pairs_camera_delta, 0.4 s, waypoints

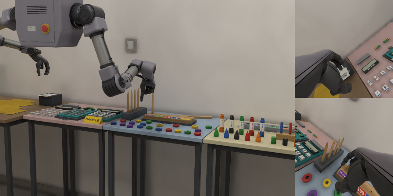R -26 -2 2253, -19 95 26, 17 -23 96, 33, tips 15 13 124, 23 78 126, 5 43 75, -11 40 66, -27 38 59. L -686 -161 2572, -1 99 17, -47 14 -87, 48, tips 15 -15 124, 23 -78 125, 5 -78 125, -11 -40 66, -27 -38 59. Base. Camera 526, 1 -99 -17

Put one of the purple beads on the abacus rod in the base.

R: position x=-38 y=+86 z=-11 rotation rx=-4.5 ry=+3.0 rz=+6.7 grip=-4 thumb thumb_x=+0 thumb_y=+4 thumb_z=+0 index index_x=+0 index_y=-2 index_z=+0 middle middle_x=+0 middle_y=+0 middle_z=+0 ring ring_x=+0 ring_y=+0 ring_z=+0 little little_x=+0 little_y=+0 little_z=-1 | L: position x=+0 y=+0 z=+0 grip=-1 thumb thumb_x=+0 thumb_y=+0 thumb_z=+0 middle middle_x=+0 middle_y=+0 middle_z=+0 ring ring_x=+0 ring_y=+0 ring_z=+0 little little_x=+0 little_y=+0 little_z=+0 | base forward=+0 left=+0 turn_left=+0.0
